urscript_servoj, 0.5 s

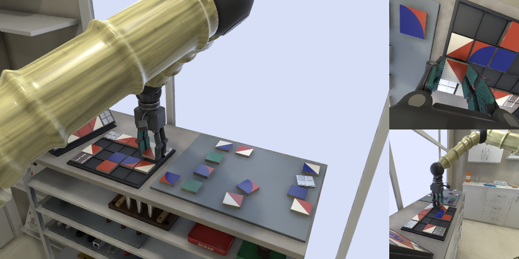R joints 121 41 32 98 -67 -53 55, 765 -333 49, 0 0 -100, 30 95 0, 47. Torso joints 676. Camera -93 -598 630, 86 13 -50, 15 -99 1
servoj([2.1150, 0.7094, 0.5539, 1.7157, -1.1753, -0.9282, 0.9656])
rq_move(147)
set_torso([0.676])

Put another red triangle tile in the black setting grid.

servoj([2.1149, 0.7114, 0.5537, 1.7115, -1.1734, -0.9302, 0.9587])
rq_move(160)
